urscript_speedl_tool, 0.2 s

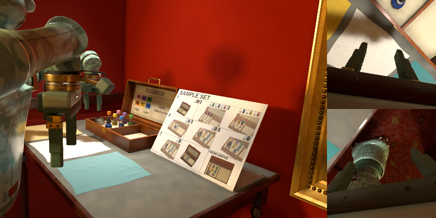R -189 191 507, 0 100 0, 13 0 -99, 110. L -312 242 1194, 3 100 5, 94 -1 -34, 55. Base. Camera 1200, 1 19 98, 100 -5 0

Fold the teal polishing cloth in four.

speedl(in_tool([0.000, 0.000, 0.000, 0.00, 0.00, 0.00]), a=5) # right
rq_move(0) # right
speedl(in_tool([-0.007, 0.091, -0.003, -0.01, 0.00, 0.14]), a=5) # left
rq_move(128) # left
set_base([-0.003, -0.005, 0.16])
